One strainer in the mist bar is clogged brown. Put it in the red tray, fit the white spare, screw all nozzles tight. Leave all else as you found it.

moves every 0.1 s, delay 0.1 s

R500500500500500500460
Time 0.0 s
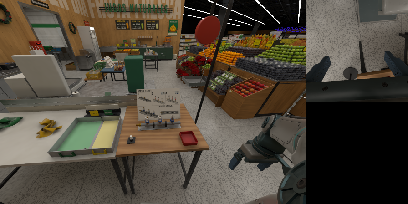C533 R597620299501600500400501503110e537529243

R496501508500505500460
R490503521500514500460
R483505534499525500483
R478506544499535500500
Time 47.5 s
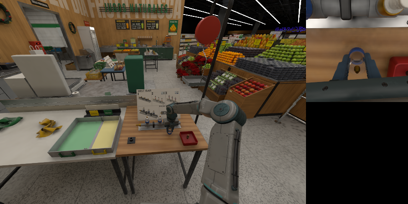C533 R534666391500600500599500515030e573568323

R502451504
R504454510
R507464521
R510476531
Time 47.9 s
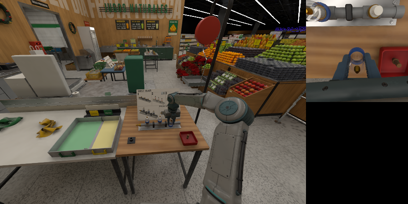C533 R535645393500600500599500515030e572562318

R513490537
R513499538
R511507532
R509511524
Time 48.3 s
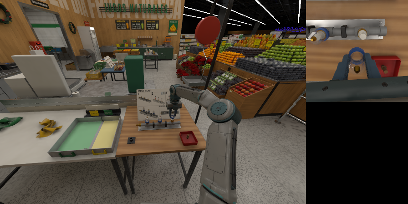C533 R540639408500600500599500515030e569570326

R505508513
hold
hold
hold
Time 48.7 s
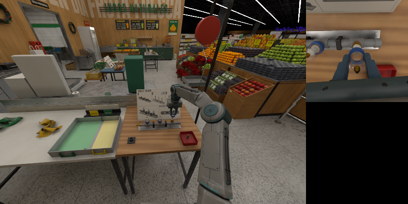C533 R542642415500600500599500515030e567575331

R500509500
R500518500
R500521501
R500519501
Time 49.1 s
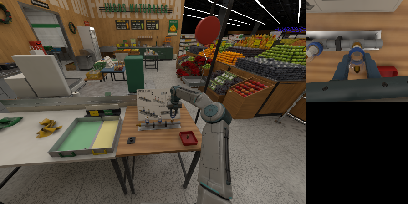C533 R542647415500600500599500515030e568577332

R500514500
R500509499
R500507500
R500507500
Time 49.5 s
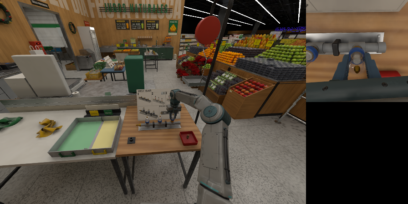C533 R542652415500600500599500515030e568579332

hold
R500502500
hold
hold
R500502500500523500500
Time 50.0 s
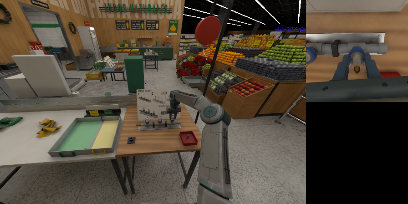C533 R542654415500600500599500515030e568579333

R500502500500547500500
R500502500500555500500e493495499
R500502500500555500500
R500502500500556500500
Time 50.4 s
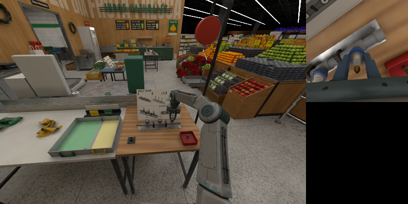C533 R542653415500600500582500443030e565576332

R500502500500556499500
R500502500500556499500
R500502500500556499500
R500502500499555499500
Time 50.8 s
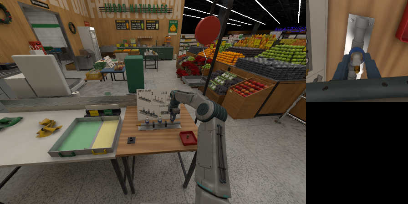C533 R542653415500600501523501403030e561573332

R500502500499555499500
R500502500499556499500e489496501
R500502500499556499500
R500502500499556499500
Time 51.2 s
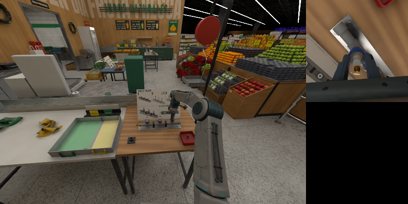C533 R542654415500600501444500417030e556571331

R500502500499556499500
R500502500499555499500
R500502500499555499500
R500502500499556500500
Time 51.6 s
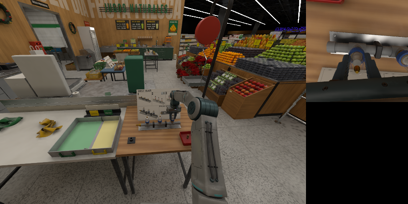C533 R542654415500600501400500496030e549568331

R500502500499556500500
R500502500499555499500
R500502500499555500500
R500501500499556500500e490502502
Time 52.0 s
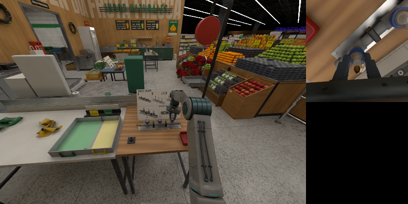C533 R542654415500600501430499571030e543567331

R500501500499556500500
R501501500499556500500
R501501500499555500500
R501501500499555500500
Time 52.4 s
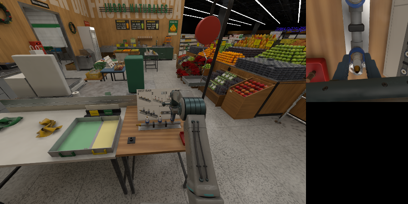C533 R542654415500600501497499600030e539567331

R501501500499555499500
R500501500499555500500
R500501500499555500500
R500501500499555500500
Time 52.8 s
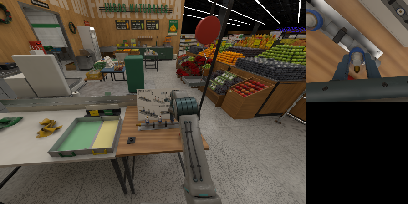C533 R542654415500600501572500570030e533568331

R500501500499552500500
R500501500499539500500
R500501499499524500500
R500501499499511500500
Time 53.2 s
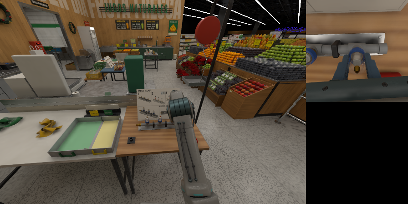C533 R542654415500600501599500510030e528569332

hold
hold
R501501500499500500515
R501501500499500500511
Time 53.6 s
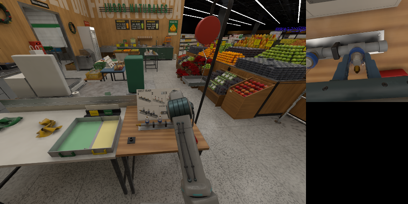C533 R542654415500600501600500504033e527569332

R500500500
hold
R500499500500496500500
R500500500500477500500
